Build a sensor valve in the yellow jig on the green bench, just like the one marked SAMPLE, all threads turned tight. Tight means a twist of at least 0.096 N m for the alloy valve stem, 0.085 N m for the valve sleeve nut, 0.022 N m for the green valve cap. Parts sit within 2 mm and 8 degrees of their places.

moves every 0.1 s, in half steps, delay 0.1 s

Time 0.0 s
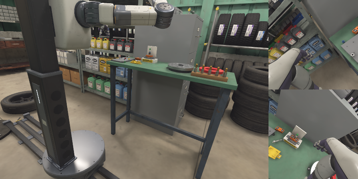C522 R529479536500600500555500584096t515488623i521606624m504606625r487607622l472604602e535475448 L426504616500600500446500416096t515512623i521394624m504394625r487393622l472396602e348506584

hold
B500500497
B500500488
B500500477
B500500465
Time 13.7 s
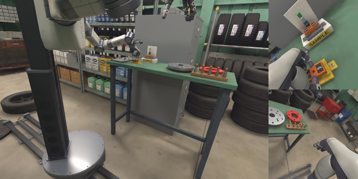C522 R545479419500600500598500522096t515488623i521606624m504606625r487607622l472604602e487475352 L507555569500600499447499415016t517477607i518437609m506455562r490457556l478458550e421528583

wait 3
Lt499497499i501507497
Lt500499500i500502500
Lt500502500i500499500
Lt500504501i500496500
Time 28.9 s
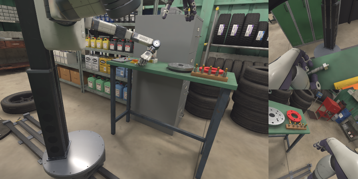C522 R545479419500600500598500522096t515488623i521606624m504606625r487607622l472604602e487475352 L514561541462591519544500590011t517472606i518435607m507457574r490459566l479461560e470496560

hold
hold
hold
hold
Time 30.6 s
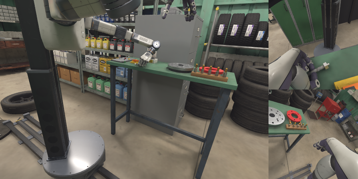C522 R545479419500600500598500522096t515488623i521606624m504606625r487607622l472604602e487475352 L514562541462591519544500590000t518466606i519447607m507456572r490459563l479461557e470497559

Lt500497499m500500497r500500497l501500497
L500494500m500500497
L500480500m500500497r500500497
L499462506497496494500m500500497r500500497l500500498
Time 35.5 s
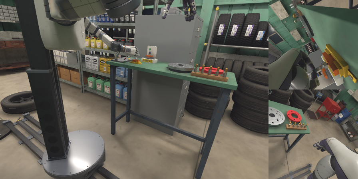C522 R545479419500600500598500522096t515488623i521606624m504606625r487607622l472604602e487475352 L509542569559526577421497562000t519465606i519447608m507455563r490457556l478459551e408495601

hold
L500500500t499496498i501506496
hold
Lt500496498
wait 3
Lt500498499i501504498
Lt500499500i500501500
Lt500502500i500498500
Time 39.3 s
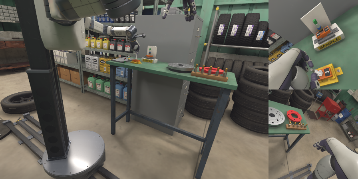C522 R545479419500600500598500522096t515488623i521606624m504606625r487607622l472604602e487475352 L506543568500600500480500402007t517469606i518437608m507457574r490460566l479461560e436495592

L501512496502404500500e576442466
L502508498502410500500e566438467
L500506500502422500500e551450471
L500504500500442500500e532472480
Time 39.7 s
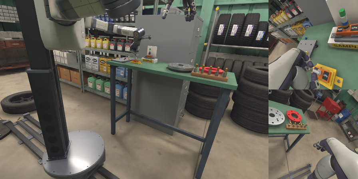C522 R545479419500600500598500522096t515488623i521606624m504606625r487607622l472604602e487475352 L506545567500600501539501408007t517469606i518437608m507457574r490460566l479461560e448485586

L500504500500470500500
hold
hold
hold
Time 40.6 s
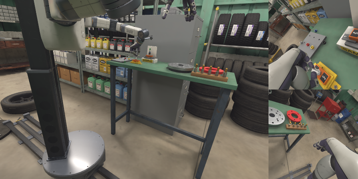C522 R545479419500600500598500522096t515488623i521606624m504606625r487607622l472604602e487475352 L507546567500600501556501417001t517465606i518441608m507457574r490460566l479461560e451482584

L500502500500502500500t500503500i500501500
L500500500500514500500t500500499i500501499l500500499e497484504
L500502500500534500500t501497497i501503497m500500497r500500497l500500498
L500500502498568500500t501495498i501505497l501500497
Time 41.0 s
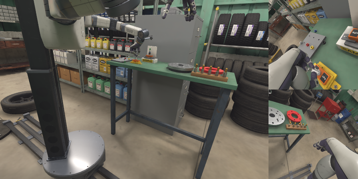C522 R545479419500600500598500522096t515488623i521606624m504606625r487607622l472604602e487475352 L506546567500600501551501414001t517466606i518443608m507457574r490460566l479461559e451479585

L500498502498598500500m500500497r500500497
L499500504500618500500t500495499i501506498m500500497r500500497l501500497e433476543
L498500502500620500500m500500497r500500497
L500500502500622500500m500500497r500500497l500500498
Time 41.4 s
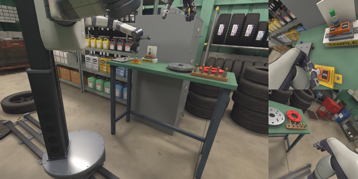C522 R545479419500600500598500522096t515488623i521606624m504606625r487607622l472604602e487475352 L507546568500600500500500400000t518464605i519444607m507457570r490460562l480461556e443477590

L502500502500622500500t499495498i501507497m500500497r500500497l500500498
L502500502500624500500m500500497l500500498e394498538
L502500500498622500500
L502500500498612500500m500500497r499499498l500499498
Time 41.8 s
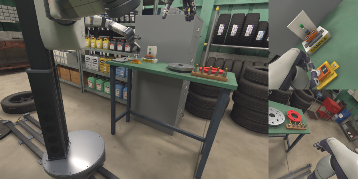C522 R545479419500600500598500522096t515488623i521606624m504606625r487607622l472604602e487475352 L507546568499600501428500430000t518464606i519444608m507457566r491460559l479461553e424475599

L502502500498604500500
Re500500502 L502502500498594500500e459496507
L502502500498584500500m500499499r500498499l500499499
L502502502498576500500
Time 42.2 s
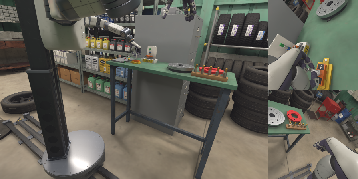C522 R544479419500600500598500522096t515488623i521606624m504606625r487607622l472604602e487475352 L507546568499600501400499493000t518464606i519444608m507457564r490460557l479460552e411475602

L502502502500574500500
L502500500500574500500
L502500500500576500500e522502497
L502500500500578500500
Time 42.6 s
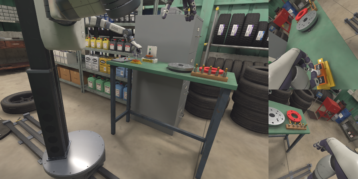C522 R544479419500600500598500522096t515488623i521606624m504606625r487607622l472604602e487475352 L507546568499600501408499540000t518464606i519444608m507456563r490458556l478459551e411475602

L502500498498588500500
Re500500502 L499500496498598500500e565514485
L499500496498608500500
L502500498500616500500
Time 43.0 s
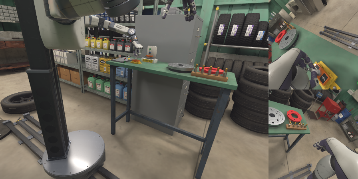C522 R544479419500600500598500522096t515488623i521606624m504606625r487607622l472604602e487474352 L508546568499600501443499582000t518464606i519444608m507456563r490458556l478459551e419477600

L501500496500622500500e606508460
L499500496500624500500
L500500498500624500500
L498500498500624502500e595502441
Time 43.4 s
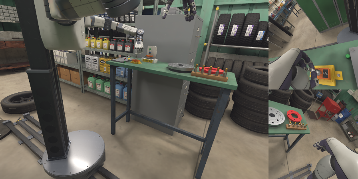C522 R545479419500600500598500522096t515488623i521606624m504606625r487607622l472604602e487475352 L508546567500600500525500597000t518464606i519444608m507456563r490458556l478459551e442479591

L498500500502624502500
L498500500502624502500e570488446
L498500500502596502500
L498500500502552502500
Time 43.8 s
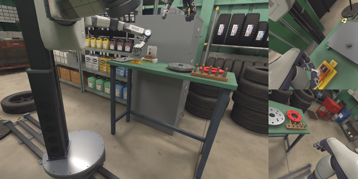C522 R545479419500600500598500522096t515488623i521606624m504606625r487607622l472604602e487475352 L507546567500600499582500558000t518464606i519444608m507456563r490458556l478459551e453479583

L500500502502518500500
hold
hold
hold
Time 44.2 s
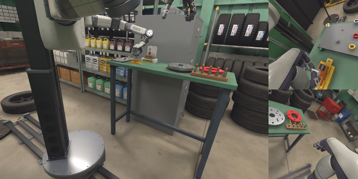C522 R545479419500600500598500522096t515488623i521606624m504606625r487607622l472604602e487475352 L507546567500600500593501537000t518464606i519444608m507456563r490458556l478459551e456478581

Lt499496498i501505497l500499500
L500500500500498500500t500499499i500501499l500499500
L500500500500490500500t500501500i500499500l500501500
L500500500500476500500t500504500i500497500l500501500
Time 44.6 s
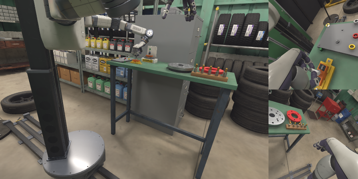C522 R545479419500600500598500522096t515488623i521606624m504606625r487607622l472604602e487475352 L507546567500600500593500538000t518465606i518444608m507456563r490458556l478458551e455478581

L502500502502442500500t500505500i499495500
L502500502502408500500e458502536
L500502502500386500500t500501500i500496500m500501503r500501502l501500501
L501500504500378498500m500501506r500503503l501501503
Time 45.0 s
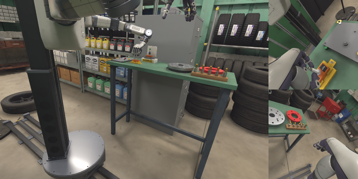C522 R545479419500600500598500522096t515488623i521606624m504606625r487607622l472604602e487475352 L508546567499600501576500565007t518469606i518439608m507456563r490458556l478459551e452479584

L501500504500378498500r500501506l501501506e405496561
L500498502500378498500m499500506r500501504
L500500502500378498500t499500500m499500506r500500503
Re500502500 L500498502500380498500r500500502l500501502e395488542
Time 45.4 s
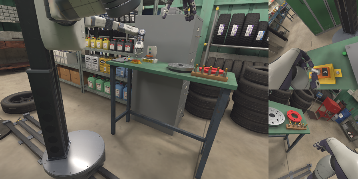C522 R545479419500600500598500522096t515488623i521606624m504606625r487607622l472604602e487475352 L508546567499600501497499600007t518469606i518437608m506457570r490460562l479461557e431479596

L500498502500388498500r500500502l500500502
L498498500500396498500r500500502e422476520
L498500500500408498500r500500502l500500502
L498500500500418498500r500500502
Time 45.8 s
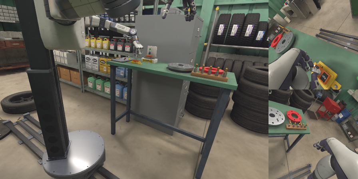C522 R544479419500600500598500522096t515488623i521606624m504606625r487607622l472604602e487475352 L508546568499600501432498573007t517469606i518437608m506457574r490460564l478461559e416475601

L500500500500424498500e470476504
L500500500500428498500e480488503
L500500498500428498500e482506504
L498502500500428500500
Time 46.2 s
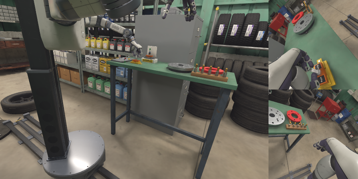C522 R545479419500600500598500522096t515488623i521606624m504606625r487607622l472604602e487475352 L508546568499600500405499532007t517469606i518437608m506457574r490460566l478461560e411473602

L498500502502424500500
L500498502502418500500
L500498500502408498500
L500498500502398498500
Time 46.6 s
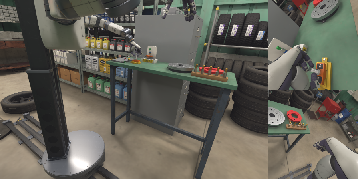C522 R544479419500600500598500522096t515488623i521606624m504606625r487607622l472604602e487475352 L507546568499600500402499482007t517469606i518437608m506457574r490460566l478461560e414475601

L500500500500388498500
L500500500500382500500e601498469
L500500500500378500500
L500500498502378502500
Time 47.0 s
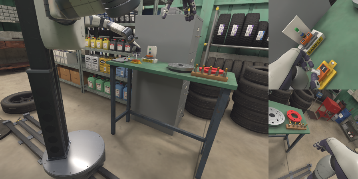C522 R544479419500600500598500522096t515488623i521606624m504606625r487607622l472604602e487475352 L507546568500600499430500428007t517469606i518437608m506457574r490460566l478461560e425475599

L500500498502378502500e599508453
L497502496500378502500
Re498496498 L497500496500378502500e582500447
L497502496500398502500e563484455
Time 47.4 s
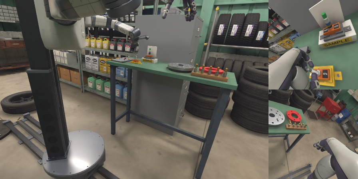C522 R545479419500600500598500522096t515488623i521606624m504606625r487607622l472604602e487475352 L507546568501600500512500401007t517469606i518437608m506457574r490460566l478461560e446477588

L502498498502440502500
hold
L498500500
hold
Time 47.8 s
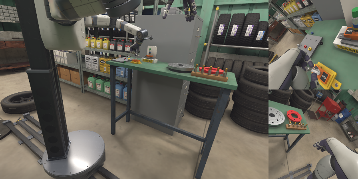C522 R545479419500600500598500522096t515488623i521606624m504606625r487607622l472604602e487474352 L507546567500600501547501412007t517469606i518437608m506457574r490460566l478461560e451475584

hold
hold
Lt500495500i500506499
hold
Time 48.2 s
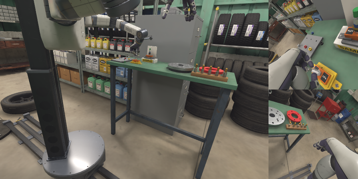C522 R545479419500600500598500522096t515488623i521606624m504606625r487607622l472604602e487474352 L506546567499600501546501411006t517469606i518437608m506457574r490460566l478461560e451475584

hold
Li500505500
L502500500t500503500i500501500
Lt501500498i501503498m500500499r500500499l501500499
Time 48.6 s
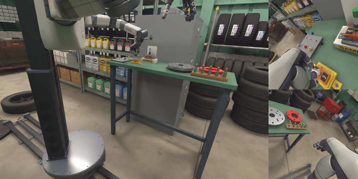C522 R545479419500600500598500522096t515488623i521606624m504606625r487607622l472604602e487474352 L506546567499600501546501411000t517465607i518443608m506457574r490460566l478461560e451475584

Lt501497497i501504497m500500497r500500497l501500497
L500500500t501495497i501505497
Lt500495498i501505498m500500497r500500497
Li501506498m500500497r500500497l501499497
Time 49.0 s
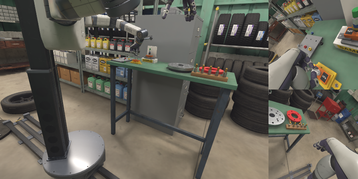C522 R545479419500600500598500522096t515488623i521606624m504606625r487607622l472604602e487475352 L507546567499600501546501411000t518465605i519444607m506457571r490460563l479461557e451475584

L500500500m500500497
Lt501494498m500500497r500500497
L500502500500506500500m500500497r500500497l500500498
L500502500498522500500
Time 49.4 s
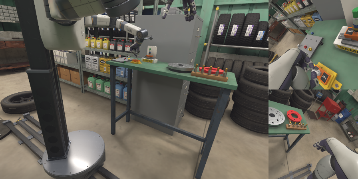C522 R544479419500600500598500522096t515488623i521606624m504606625r487607622l472604602e487474352 L506546567499600501546501411000t518465606i519444608m506457567r490460560l479460555e451475584

L502502500498548500500t500495498m500500497r500499497l500500498
L502502502498580500500
L502500502500604500500e439480540
L503502504500618500500i501506497m500499499r499499499l500499499
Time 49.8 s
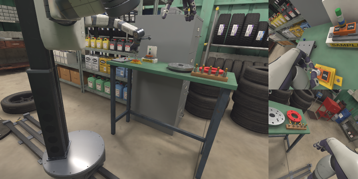C522 R544479419500600500598500522096t515488623i521606624m504606625r487607622l472604602e487474352 L507546568499600500512500401000t518464606i519444608m506457564r491459557l479460552e447474587

L502502502500618500500e413484546
L500502502500618500500
L502500500498620500500m500499499r500498499l500499499
L502502500498620500500e394506536
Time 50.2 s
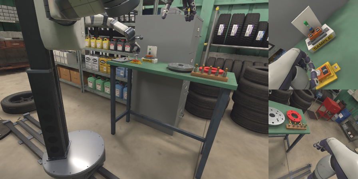C522 R544479419500600500598500522096t515488623i521606624m504606625r487607622l472604602e487475352 L507546568499600500431500427000t518464606i519444608m506456563r490458556l478459551e427472598

L502500502498614500500
L502500502500604500500
L502500500500596500500
L502502500498586500500e471496506
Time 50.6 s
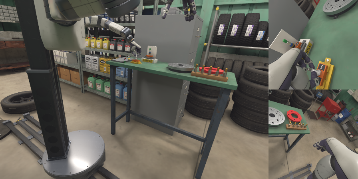C522 R544479419500600500598500522096t515488623i521606624m504606625r487607622l472604602e487475352 L507546568499600501401499488000t518464606i519444608m506455562r490457556l478458551e413473601

Re500502500 L502500500498578500500
L502500500500572500500
L502500500500572500500
L502500500500572500500
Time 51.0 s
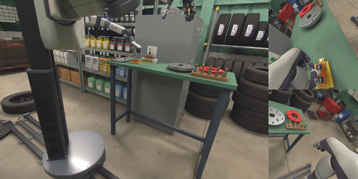C522 R544479419500600500598500522096t515488623i521606624m504606625r487607622l472604602e487475352 L507546568499600501405499530000t518464606i519444608m506455562r490457556l478458551e411472601

L502500500498576500500
L502500498498580500500
L501500496498590500500
L501500496498602500500
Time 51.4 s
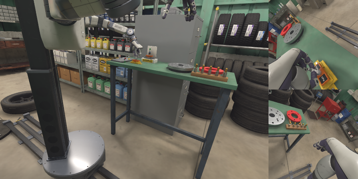C522 R544479419500600500598500522096t515488623i521606624m504606625r487607622l472604602e487475352 L508546568499600501436499577000t518464606i519444608m506455562r490457556l478458551e418476600

L499500496498610500500e585514473
L500500498500618500500
L500500498500620500500e601506454
L500500498500620500500
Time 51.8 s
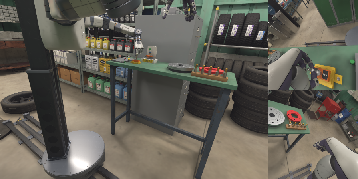C522 R545479419500600500598500522096t515488623i521606624m504606625r487607622l472604602e487475352 L508546567500600500505500600000t518464606i519444608m506455562r490457556l478458551e435478594

L500500498500620500500e598500445
L500500498500620500500
L498500498502620502500e575492444
L498500500502614502500
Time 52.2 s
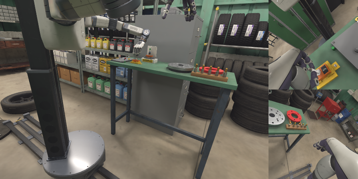C522 R545479419500600500598500522096t515488623i521606624m504606625r487607622l472604602e487475352 L507546566500600499574501568000t518464606i519444608m506455562r490457556l478458551e451479584

L498500502502582502500
L500500502
L501500504504510499500
L500500502
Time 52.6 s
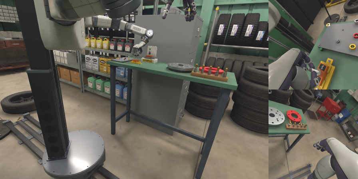C522 R545479419500600500598500522096t515488623i521606624m504606625r487607622l472604602e487475352 L507546566499600499593501538000t518464606i519444608m506455562r490457556l478458551e456478580

hold
hold
hold
Lt500497499i501504498
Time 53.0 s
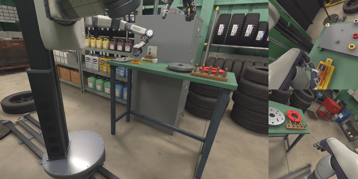C522 R545479419500600500598500522096t515488623i521606624m504606625r487607622l472604602e487475352 L507546567500600501593500537000t518465606i519444608m506455562r490457556l478458551e456478580

L500500502500498500500t500499500i500501500
L500500500500490500500t500502500i500498500
L502500500500476500500t500504501i499496500
L502502500500440500500t500505500i500495500e477502521
